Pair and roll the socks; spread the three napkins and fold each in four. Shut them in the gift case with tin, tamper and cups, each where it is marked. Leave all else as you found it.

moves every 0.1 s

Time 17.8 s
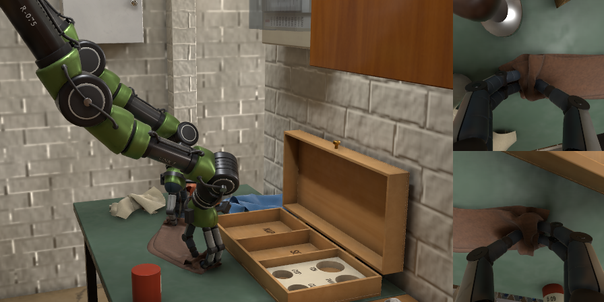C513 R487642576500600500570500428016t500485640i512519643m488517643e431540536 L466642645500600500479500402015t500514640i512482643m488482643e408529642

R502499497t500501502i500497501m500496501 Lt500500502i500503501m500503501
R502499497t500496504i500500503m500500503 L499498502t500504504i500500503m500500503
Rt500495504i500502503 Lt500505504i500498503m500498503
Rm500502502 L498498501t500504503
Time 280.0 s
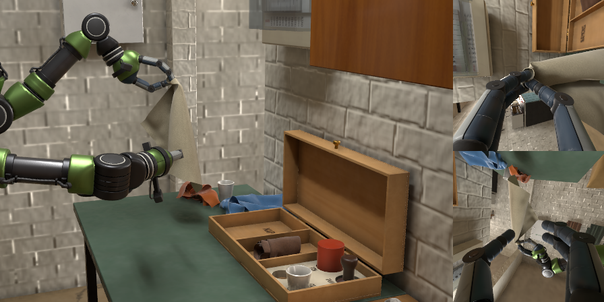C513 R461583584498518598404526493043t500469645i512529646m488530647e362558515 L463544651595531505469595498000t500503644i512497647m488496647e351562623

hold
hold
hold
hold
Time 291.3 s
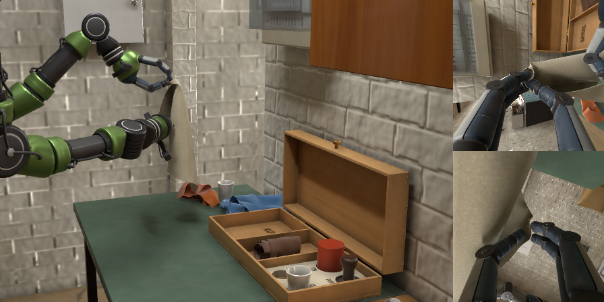C513 R453581646489529595414545476006t500487645i512512646m488509647e391562521 L463544651595531505469595498000t500503644i512497647m488496647e351562623

Rt500504500i500496500m500495500
Rt500504500i500496500m500495500
Rt500504500i500496500m500495500
Rt500504500i500496500m500495499
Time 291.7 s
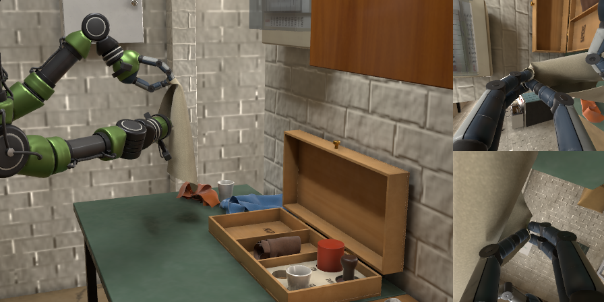C513 R453581646489529595414545476000t500492645i512507646m488504647e391562521 L463544651595531505469595498000t500503644i512497647m488496647e351562623

Rt500504500i500496500m500496499
Rt500505500i500495500
Rt500506500i500495500
Rt500504498i500497499m500495498
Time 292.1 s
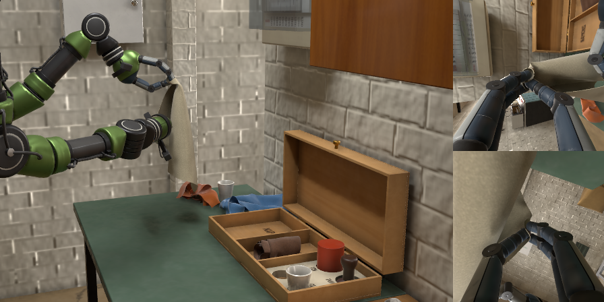C513 R453581646489529595414545476000t500493647i512505648m488504648e391562521 L463544651595531505469595498000t500503644i512497647m488496647e351562623

Rt500514493i500489495m500487495
Rt500522486i500482490m500480490
R501497496499500499500t500526484i500480489m500478488 L499500499500499500500
R503494491498501497500 L499501499499497500500
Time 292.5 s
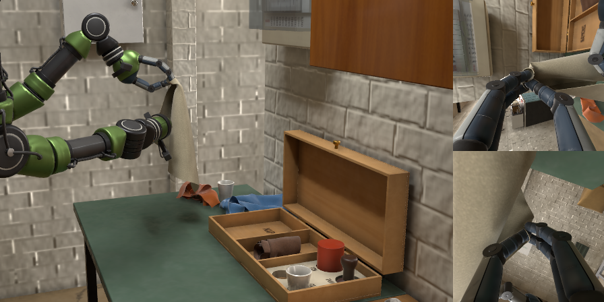C513 R453580646489530595414545476000t500496645i512502646m488502647e391562521 L463544651595531505469595498000t500503644i512497647m488496647e351562623

R507489483497503494500 L499503500497494501500
R510484476496504492500t500523486 L499505500496490501500
R513480471494505489500 L499506500495488502500
R514478469493506488500 L500507500495486502500
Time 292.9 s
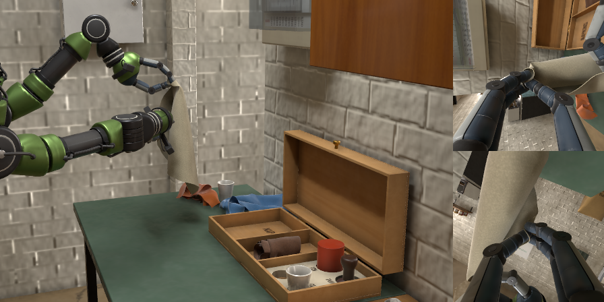C513 R456576639495535594417551477000t500496645i512502646m488502647e388562517 L463546651593533513468594491000t500503644i512497647m488496647e351562623

R514477470493507487500 L500507500494485502500
R513476471492507486500 L500507500494483502500
R512475473491506485500 L499507500490484502500
R511474475491503484500 L499507500486487500500
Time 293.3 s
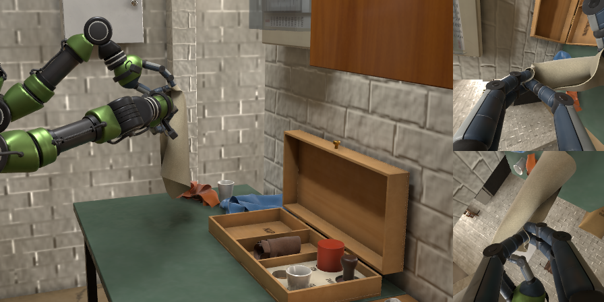C513 R461568629508543590425562477000t500496645i512502646m488502647e384562513 L463548652589537527468592478000t500503644i512497647m488496647e351562623

R510475477490501484500 L498507501482490498500
R509475479490500484500 L498507500480492497500
R508476480490499485500 L498507500479493497500
R507476481490499485500 L498506500479493497500
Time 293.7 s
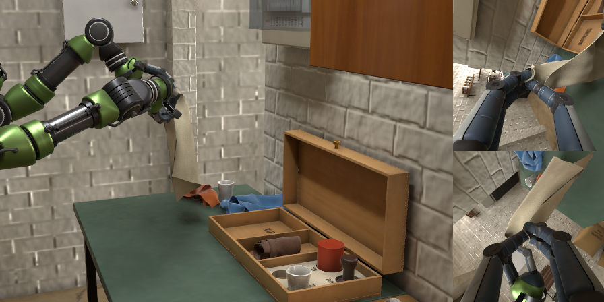C513 R465560622517551584437571470000t500496645i512502646m488502647e382561512 L463551652587541528474586455000t500503644i512497647m488497647e351562623

R506477482490499485500 L498506500479493496500
R506477484490499485500 L498505500479493496500
R505478486489498485500 L497505500479493496500
R504479488489498485500 L497504500479493496500
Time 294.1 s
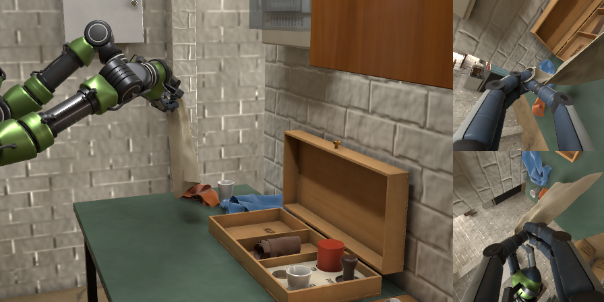C513 R468553616526557578450577460000t500496645i512502646m488502647e382562513 L462553652586544525482573434000t500502644i512497647m488498647e350562622

R503480490490499485500 L497504499479493496500
R502481492490499485500 L497503499479493497500
R501483494491499486500 L496502499481494497500
R500486496492499489500 L496502500484495497500
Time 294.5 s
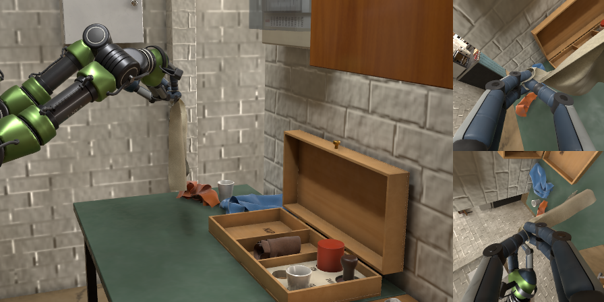C513 R469547613535561571464579450000t500496645i512502646m488502647e383562514 L462555652586547521491555417000t500502644i512496647m488498647e348562621

R499491498495499492500 L497501500489496498500
hold
hold
hold
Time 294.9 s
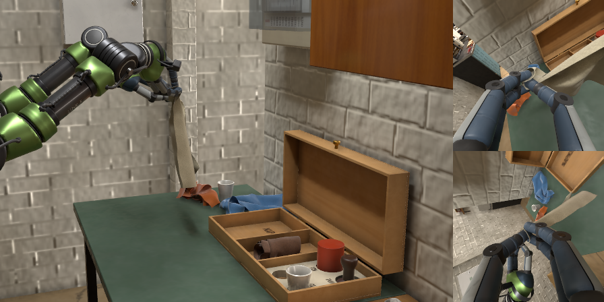C513 R469545613539562569470579446000t500496645i512502646m488502647e383562514 L461555651586547519494546411000t500502644i512496647m488498647e347562621

hold
hold
R499499498 L497500501498498499500
R499499497 L495500501494496499500t500487491i500513492m500510493
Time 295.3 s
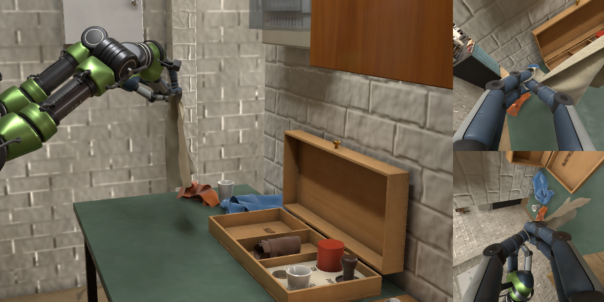C513 R469545613539562569470579446000t500496645i512502646m488502647e383562514 L461555651586547519495545411000t500502644i512496647m488498647e347562621

R500498495 L492501501488493498500t500506499i500494498m500492499
R500497493 L491501500484491498500t500518501i500481500m500476501
R501496492 L491502499482489497500t500525503i500482500m500478501
R502496491 L493503498481488497500t500525502i500478500m500478500
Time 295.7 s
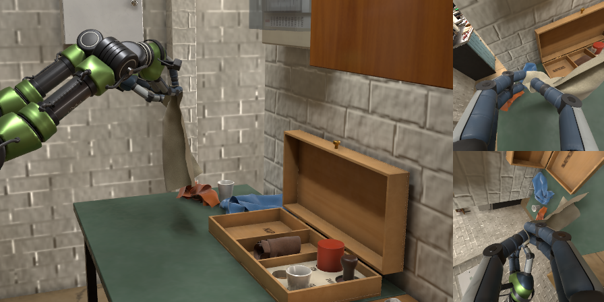C513 R470544611539562569470579446000t500497645i512502646m488502647e383562514 L459555652585549520505530405017t500517645i512483647m488482647e344562619

R503496490 L494505496481487497500t500513501i500488500m500489500
R503496489 L495506496481487497500i500493500m500495500
R504495488 L496507495481487496500
R504494488 L496507495480487496500
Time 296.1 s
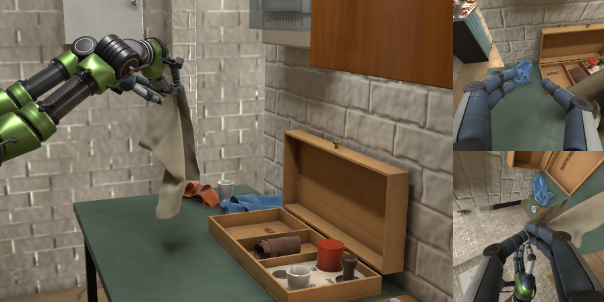C513 R471543608539561569470579446000t500497645i512502646m488503647e383562514 L457558651584550521520508402041t500530646i512472646m488472647e338561615

R504494488 L496508495480486496500
R505493487 L497508494481486496500
R504493487 L497509494481487496500
R504494487 L497509494481487497500
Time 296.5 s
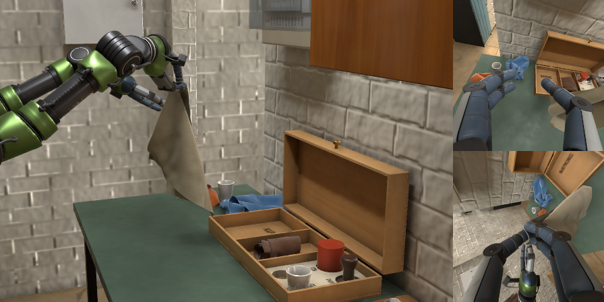C513 R473541604538561569470579446000t500497645i512502646m488503647e383562515 L456561649582552523535484408041t500530646i512472646m488472647e332560612

R504495487 L497508494480489498500
R504495488 L497508494479490499500
R504495488 L497508494478492500500
R504495488 L497508493478493501500
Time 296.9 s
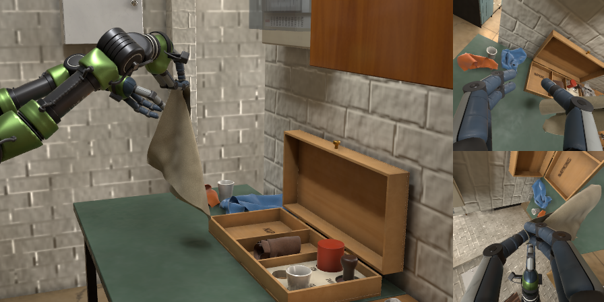C513 R475539600538561569470579446000t500497645i512502646m488503647e382562515 L456564647580556519546462419041t500530646i512472646m488472647e329559611

R504495487 L498508493478493501500
R504495487 L498508493478493502500
R504495487 L498508492478493502500
R504495488 L498509492478493502500
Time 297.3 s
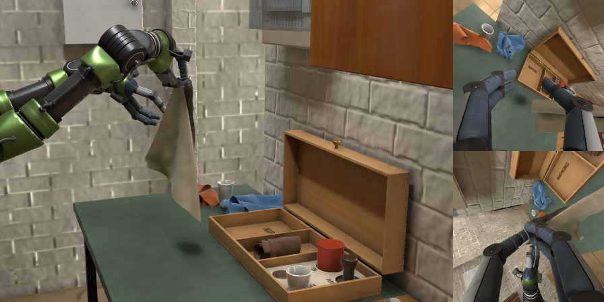C513 R476538595538561569470579446000t500497645i512502646m488503647e383562516 L455567645578562510553444436041t500530646i512472646m488472647e328559610

R504495488 L498509492477493501500
R504495489 L498509492477493501500
R504496489 L498508492477494501500
R503496490 L498508492478494502500
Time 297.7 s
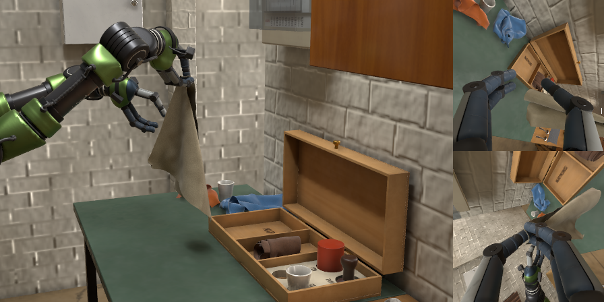C513 R478536592538561569470579446000t500497645i512502646m488503647e383562517 L455570642576565499558431457041t500530646i512472646m488472647e326558610

R503496490 L498508492478493502500
R503497491 L498508492478493502500
R502497491 L498508492477494502500
R502497492 L497508492477496502500
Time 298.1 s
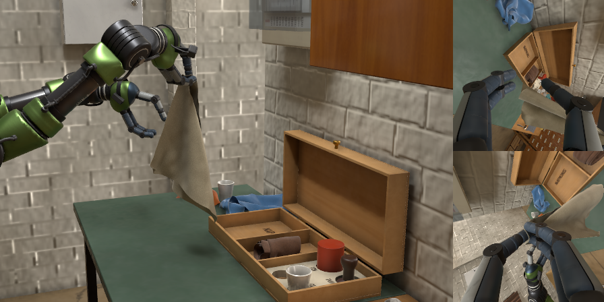C513 R480536589538561569470579446000t500497645i512502646m488503647e384562517 L454573639575565488563424481041t500530646i512472646m488472647e325558610

R501497493 L497507493477498503500
R501497494 L497507493477499504500
R501498494 L497507494477500504500
R502498494 L497506493477500504500
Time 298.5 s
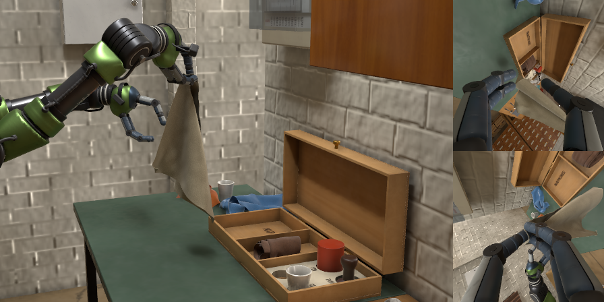C513 R480535586538561569470579446000t500497645i512502646m488503647e385562518 L454576636573562472566425503041t500530646i512472646m488472647e326558609

R502498494 L497507494477500504500
R501498494 L497506493477500504500
R501498494 L496507493477500504500
R501498494 L496506493477500503500
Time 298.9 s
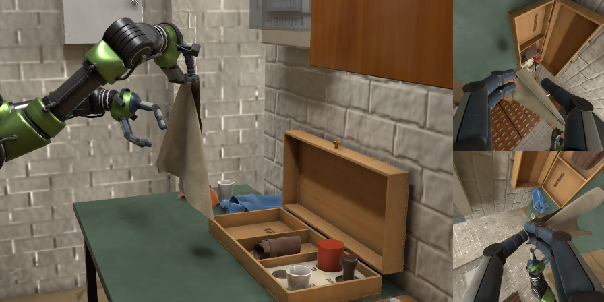C513 R481534585538561569470579446000t500497645i512502646m488502647e385562518 L453578633570556455569432523041t500530646i512472646m488472647e328558609

R501498495 L496507493477500504500
R501498495 L496507493477500504500
R500498495 L496507493477500504500
R500498496 L495507493477500504500
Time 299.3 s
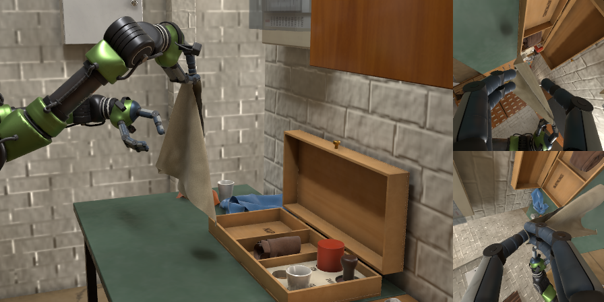C513 R482534583538561569470579446000t500497645i512502646m488502647e386562518 L452580631568545441572444540041t500530646i512472646m488472647e330559609

R500498496 L495506493477501504500
R500498497 L495506493477501504500
R500499497 L496506493476500504500
R500499497 L496506493477500503500
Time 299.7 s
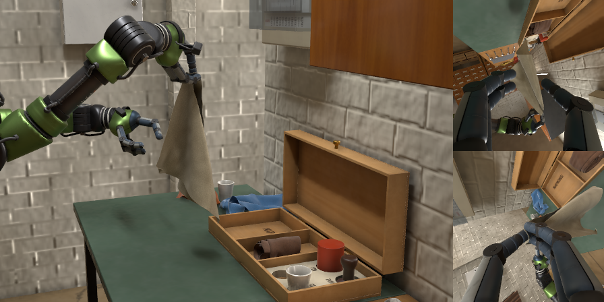C513 R482534582538561569470579446000t500497645i512502646m488502647e386562519 L451582628565530431575460553041t500530646i512472646m488472647e331559609

L496505494481500503500
L496503495485500502500
L497502497491500502500
hold
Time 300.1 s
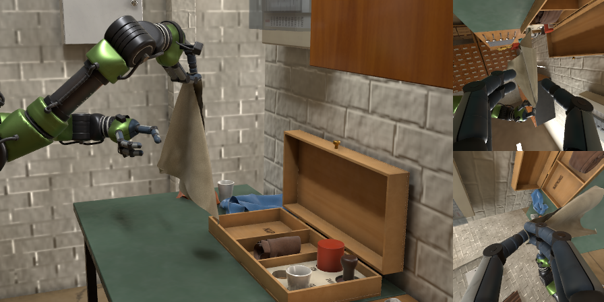C513 R483534581538561569470579446000t500497645i512502646m488502647e386562519 L450583626565518426576474560041t500530646i512472646m488472647e331559609

hold
hold
hold
hold
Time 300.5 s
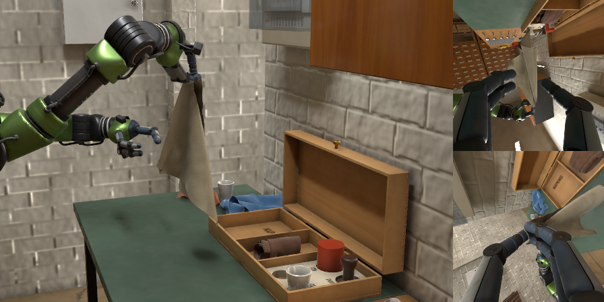C513 R483534581538561569470579446000t500497645i512502646m488502647e386562519 L450584626565517426576475560041t500530646i512472646m488472647e331559609

hold
hold
hold
hold
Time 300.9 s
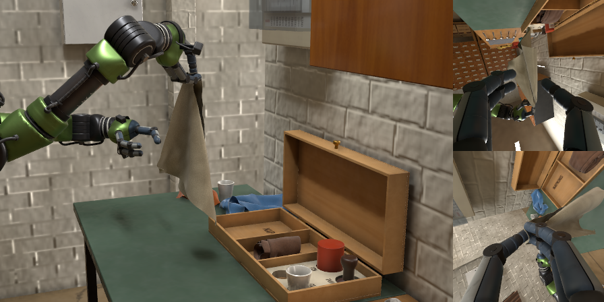C513 R483534581538561569470579446000t500497645i512502646m488502647e386562519 L450584626565518426576475560041t500530646i512472646m488472647e331559609

hold
hold
hold
hold
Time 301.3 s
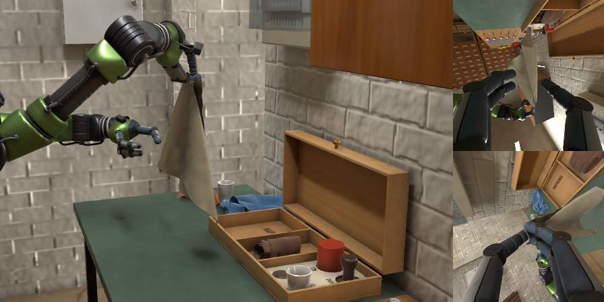C513 R483534581538561569470579446000t500497645i512502646m488502647e386562519 L450584626565518426576475560041t500530646i512472646m488472647e331559609

hold
hold
hold
hold
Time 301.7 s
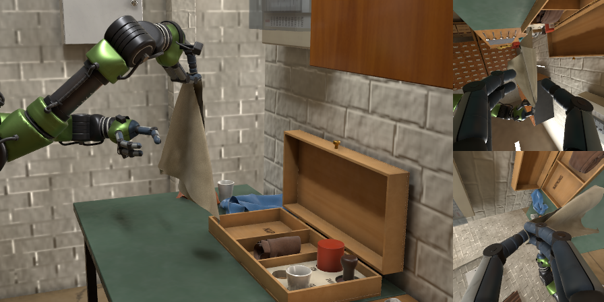C513 R483534581538561569470579446000t500497645i512502646m488502647e386562519 L450584626565518426576475560041t500530646i512472646m488472647e331559609

hold
hold
R499499500500498500500 L501499500500501499500
R499499500500495500500 L503500500500503499500
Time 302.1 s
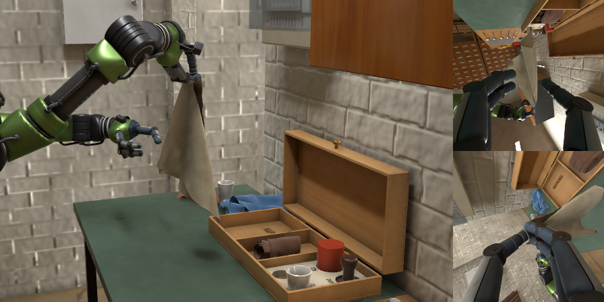C513 R482534581538561569471579446000t500497645i512502646m488502647e387562519 L450583626564517425576474560041t500530646i512472646m488472647e331559609

R499499500500492500500 L505501501501505499500
R499500500500490500500 L507502502501507498500
R500500500500488500500 L509502503501508498500
R500499500500487500500 L510502503501508498500
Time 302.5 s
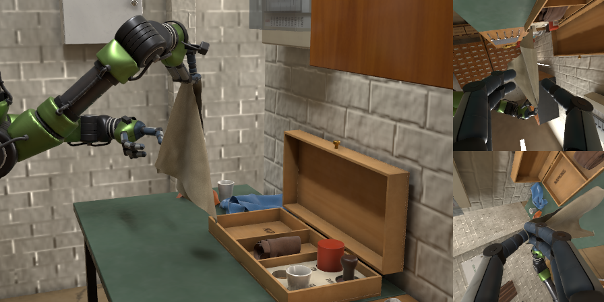C513 R482534582529562573477579443000t500497644i512502646m488502647e391562520 L452584627559517421580472553041t500530646i512472646m488472647e336560612

R500499500500487500500 L510502503502508498500
R499499500500487500500 L509502502502508498500
R499499500501487500500 L509502502502509498500
R499499500501487500500 L509502502502509498500
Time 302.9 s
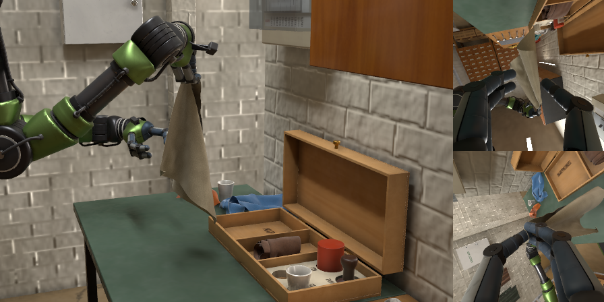C513 R482534582518561577486579440000t500497644i512502646m488502647e398562520 L456585628551517416584469545041t500530646i512472646m488472647e343562617

R500499501500487500500 L509502503502509498500
R500499501500487500500 L509502503501508499500
R499499501500487500500 L509502503501508499500
R499499500500487500500 L509502502501508498500
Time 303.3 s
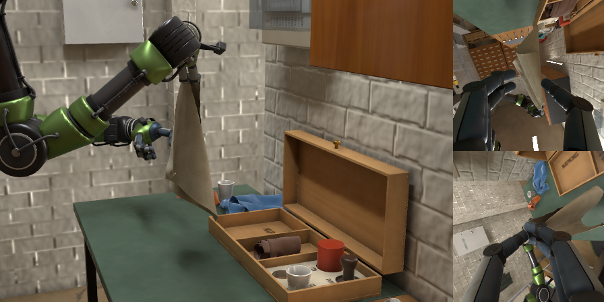C513 R482534583506561579495579439000t500497644i512502646m488502647e405561521 L459586629543518411588467536041t500530646i512472646m488472647e350562622

R499499500500487500500 L509501502502508498500
R500499500500487500500 L509502502502508498500
R500500501500487500500 L510502502502508498500
R499500501500487500500 L510502502501508498500
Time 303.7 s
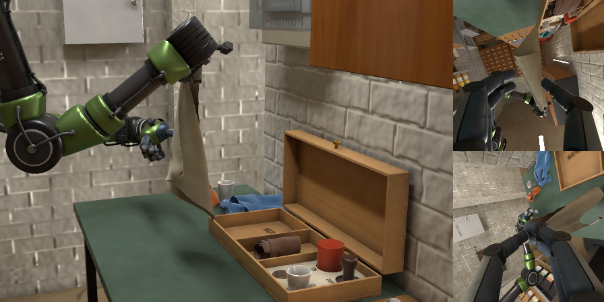C513 R482534583494561579505579439000t500497644i512502646m488502647e412559521 L462587629534518408590465527041t500530646i512472646m488472647e357562628

R499499501501487500500 L510501503501509498500
R499499501501487500500 L509501503502509499500
R499499501500487500500 L509501503502508499500
R499499501500487500500 L509502502502508498500
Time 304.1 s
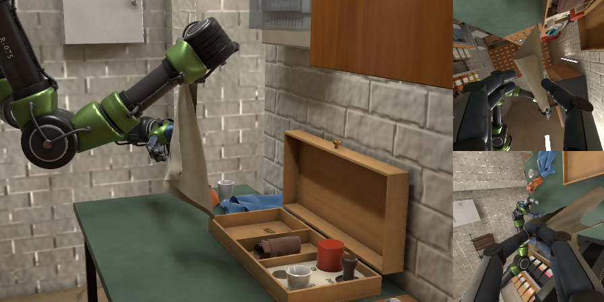C513 R482534583482561577514580441000t500497644i512502646m488502647e419557522 L466588630526519405591463517041t500530646i512472646m488472647e365560633

R499499501500487500500 L509502502502508498500
R500499501500488500500 L509502502502508498500
R500499501500489500500 L508501502501507498500
R499499501500492500500 L506501501501506499500
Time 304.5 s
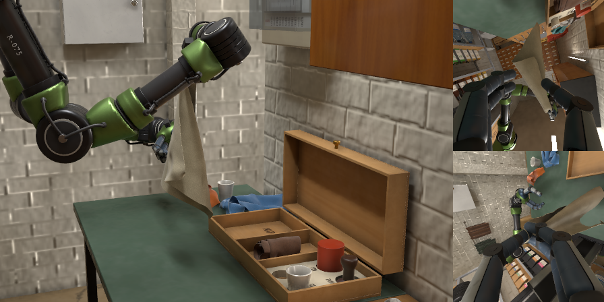C513 R482534584471560574521580444000t500497644i512502646m488502647e425555523 L469589631517520404591460508041t500530646i512472646m488472647e373558638

R499499500500495500500
hold
R498499499
hold
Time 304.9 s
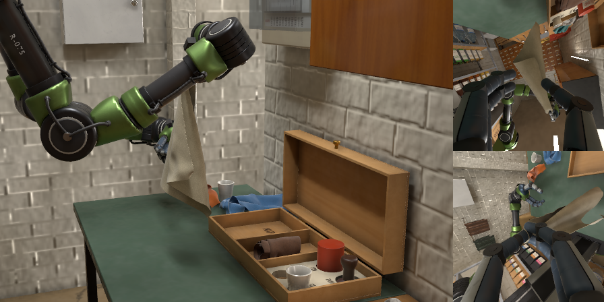C513 R482534584469560573523580444000t500497644i512502646m488502647e427554524 L469589631515521403592460506041t500530646i512472646m488472647e376557639

L499499500
hold
hold
hold
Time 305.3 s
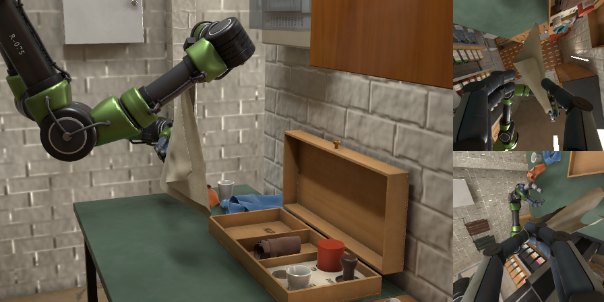C513 R482534584469560573523580444000t500497644i512502646m488502647e427554524 L470589631515521403592460506041t500530646i512472646m488472647e376557639

hold
hold
hold
hold
hold
